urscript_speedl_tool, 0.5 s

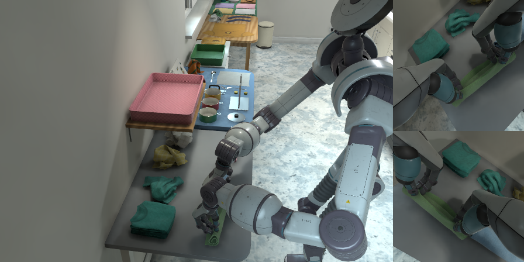R 98 1094 1076, 39 91 -11, -91 40 7, 0, tips 22 46 154, 30 66 156, 6 64 155. L 58 1095 921, 39 91 -11, 82 -40 -40, 0, tips 21 -50 154, 29 -71 154, 5 -67 154. Base. Camera 1892, -1 56 83, 100 1 0

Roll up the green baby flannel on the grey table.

speedl(in_tool([-0.007, 0.035, -0.015, 0.24, 0.03, 0.00]), a=5) # right
rq_move(255) # right
set_thumb([0.000, 0.000, 0.000]) # right
set_index([0.000, 0.000, 0.000]) # right
set_middle([0.000, 0.000, 0.000]) # right
speedl(in_tool([-0.008, -0.035, -0.013, -0.23, 0.04, 0.00]), a=5) # left
rq_move(254) # left
set_thumb([0.000, 0.000, 0.000]) # left
set_index([0.000, 0.000, 0.000]) # left
set_middle([0.000, 0.000, 0.000]) # left
set_base([0.000, 0.000, 0.000])
